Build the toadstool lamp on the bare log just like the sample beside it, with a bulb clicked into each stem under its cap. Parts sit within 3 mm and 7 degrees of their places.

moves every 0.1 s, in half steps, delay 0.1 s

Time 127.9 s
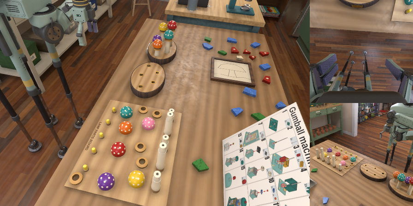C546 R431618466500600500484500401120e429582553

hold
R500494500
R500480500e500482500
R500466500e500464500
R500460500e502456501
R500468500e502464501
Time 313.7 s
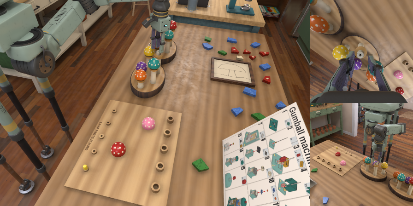C546 R512622465500600500552500415032e428584491

R459472413500514500500e491474492
R452502399500516500500
R453520398500516500500
R454530399499518502500
R453530400499518502500
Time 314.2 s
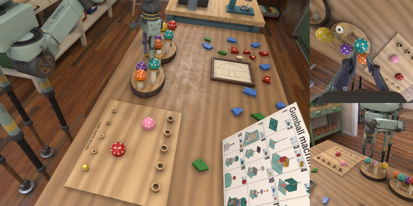C546 R501619442500600501540501408028e427579489

R451532396499516502500
R451532396499516502500e524494487
R451532396497516500500e528492482
R453530400497516500500
R453530400499518502500e552514476
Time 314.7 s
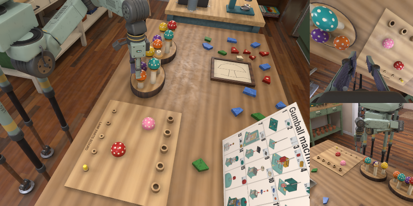C546 R489627415500600500526500403028e432578486

R453532398499518502500e568528469
R453532398499518502500e569520461
R452530402500516500500
R452530399498516499500e569512443
R452530399497516500500e578528435
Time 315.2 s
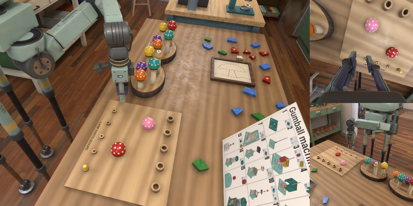C546 R476635389500600501510501401028e448580476

R454530399499516502500e575520427
R452530399499518502500e565500414
R452530399498518499500
R453528400498516499500e561514403
R455530402499516502500e562534395
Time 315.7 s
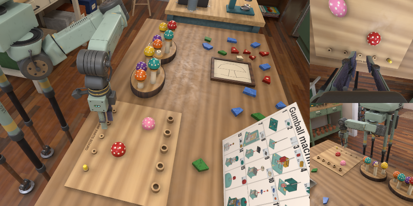C546 R464643363501600501495501400028e466582456

R454532399499516502500e553530388
R456534403497516500500e536516392
R457534409498516499500
R465536426498512499500
R476534448497508500500
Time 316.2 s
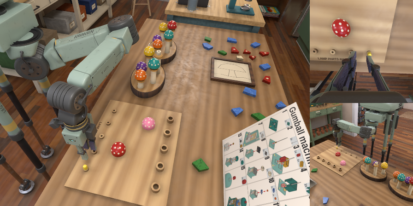C546 R452651338500600501481501402028e478588427

R489526473
R496516492
R501508498500500500500
R502502501
hold
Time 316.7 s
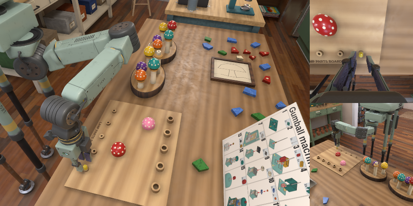C546 R450656333500600500478500402028e480590418

hold
hold
R502514501500500500493
R503528503
R503530503
R502524501
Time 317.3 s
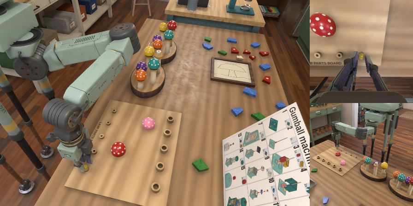C546 R450660333500600500478500402021e480591418

hold
R498504499
hold
R500500500
R500500500500500500479
hold
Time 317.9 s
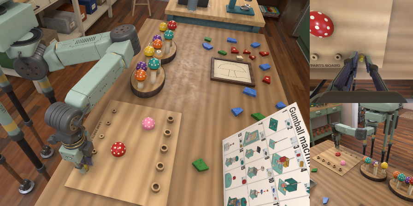C546 R450662333500600500478500402021e480593418

hold
hold
hold
hold
hold
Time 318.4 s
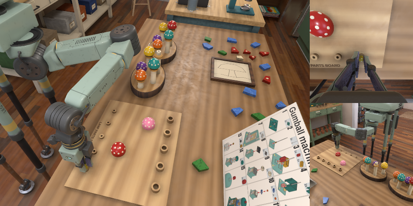C546 R450662333500600500478500402012e480593418

hold
R500498500
R500488500
R502472504
R507452514500498500500
